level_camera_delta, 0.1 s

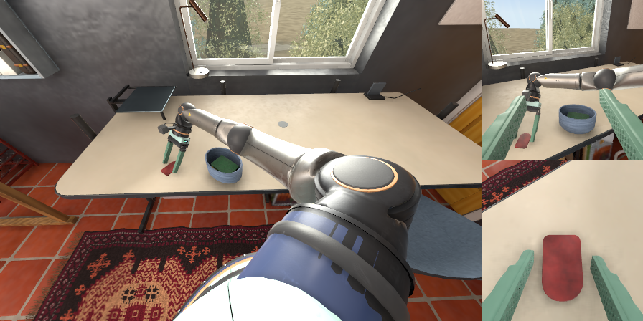R -291 509 421, -40 78 -47, -75 1 66, 62. L -320 169 78, 48 7 87, 87 -12 -47, 80. Camera 885, 0 75 66, 100 0 0

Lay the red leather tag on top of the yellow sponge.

R500503500500500500500 L500500500
